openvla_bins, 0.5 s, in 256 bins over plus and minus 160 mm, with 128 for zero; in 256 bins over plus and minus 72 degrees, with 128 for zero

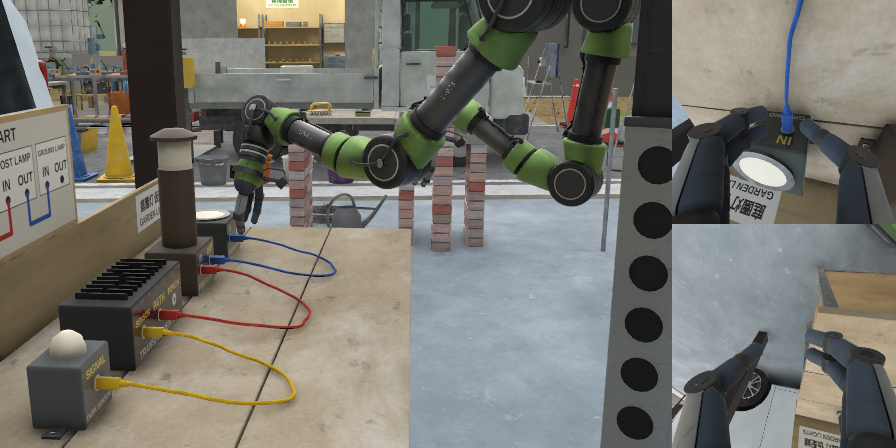R 213 -125 1955, -24 87 43, 1 44 -90, 46, tips 0 -32 146, 12 31 147, -12 31 147. L -198 -5 1672, -13 86 50, -24 46 -86, 35, tips 0 27 145, 12 -26 146, -12 -25 147. Base. Camera 1290, -1 -97 -23

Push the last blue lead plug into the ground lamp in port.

129 128 128 128 128 128 94 128 128 128 128 128 128 128 128 128 187 113 85 124 126 149 120 128 130 128 128 126 128 128 126 128 128 128 128
